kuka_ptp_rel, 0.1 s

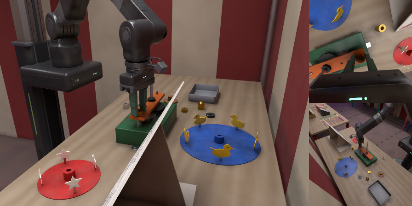R joints 22 59 66 0 55 166, 603 -285 114, 0 0 -100, -13 -99 0, 33. Torso joints 498. Base. Camera 959 -911 426, -40 83 -38, 90 43 -1

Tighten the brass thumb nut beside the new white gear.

PTP_REL {A1 0.01, A2 -0.04, A3 0.09, A4 0.00, A5 -0.04, A6 -0.98}
GRIP(39.9)
